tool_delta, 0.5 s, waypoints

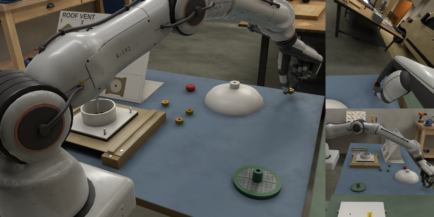R 419 489 1038, 0 100 0, 89 0 46, 7, tips 22 47 176, 23 86 178, 9 64 90, -14 60 80, -31 60 72. Base. Camera 526, -2 47 88, 100 4 0

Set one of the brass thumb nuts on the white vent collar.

R535324429500500500493t501512496i501488496m500499501r500500500l501500500 B500500500
